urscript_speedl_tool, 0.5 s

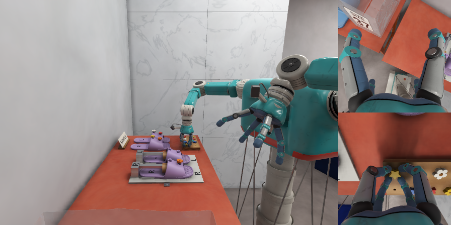R 106 435 1049, -1 100 -1, 70 1 71, 24, tips 0 -18 123, 20 0 123, 0 19 123, -18 0 123. L 201 177 433, -55 82 -16, -81 -48 33, 126, tips 0 83 117, 83 0 117, 0 -83 117, -83 0 117. Base. Camera 468, 0 22 98, 100 0 0

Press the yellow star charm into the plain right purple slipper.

speedl(in_tool([0.000, 0.000, 0.000, 0.00, 0.00, 0.00]), a=5) # right
rq_move(244) # right
set_thumb([0.000, 0.022, -0.010]) # right
set_index([-0.028, 0.000, -0.014]) # right
set_middle([0.000, -0.026, -0.013]) # right
set_ring([0.028, 0.000, -0.014]) # right
speedl(in_tool([0.000, 0.000, 0.000, 0.00, 0.00, 0.00]), a=5) # left
rq_move(0) # left
set_thumb([0.000, 0.000, 0.000]) # left
set_index([0.000, 0.000, 0.000]) # left
set_middle([0.000, 0.000, 0.000]) # left
set_ring([0.000, 0.000, 0.000]) # left
set_base([0.000, 0.000, 0.000])
